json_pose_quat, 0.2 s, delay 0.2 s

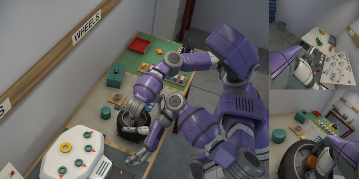R 482 76 967, 0 0 -100, -3 -100 0, 61, tips 15 9 124, 24 84 126, 6 84 125, -10 40 66. L 456 441 1249, 86 14 -50, 31 -91 28, 96, tips 15 12 123, 21 -106 124, 4 -106 125, -13 -107 122. Base. Camera 369 1076 2149, 9 -71 -70, -98 -19 7
{"right": {"position": [0.482, 0.076, 0.967], "rotation": [0.000, 1.000, -0.016, -0.002], "gripper": 0.061, "thumb": [0.015, 0.009, 0.124], "index": [0.024, 0.084, 0.126], "middle": [0.006, 0.084, 0.125], "ring": [-0.010, 0.040, 0.066]}, "left": {"position": [0.456, 0.441, 1.249], "rotation": [0.041, 0.839, 0.207, 0.501], "gripper": 0.096, "thumb": [0.015, 0.012, 0.123], "index": [0.021, -0.106, 0.124], "middle": [0.004, -0.106, 0.125], "ring": [-0.013, -0.107, 0.122]}, "base": [0.000, 0.000, 0.000]}

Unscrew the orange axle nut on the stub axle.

{"right": {"position": [0.482, 0.076, 0.965], "rotation": [0.000, 1.000, -0.018, -0.002], "gripper": 0.052, "thumb": [0.015, 0.014, 0.124], "index": [0.024, 0.079, 0.126], "middle": [0.006, 0.079, 0.125], "ring": [-0.010, 0.041, 0.066]}}
